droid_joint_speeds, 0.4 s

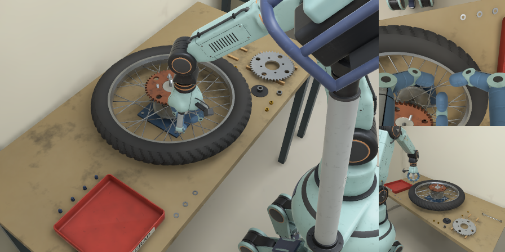R joints -27 8 111 -6 52 -24, 365 187 188, 0 0 -100, 58 82 0, 26, tips 0 -21 133, 18 10 133, -18 11 133. Torso joints 194. Base. Camera -168 777 1083, 44 -49 -75, -76 -66 -1

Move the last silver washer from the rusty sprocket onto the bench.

[0.48, 0.30, -0.52, 0.12, 0.17, 0.08, 0.82, 0.000, 0.000, 0.000, 0.000, 0.000, 0.000, 0.000, 0.000, 0.000, 0.000, 0.000, 0.000, 0.000]
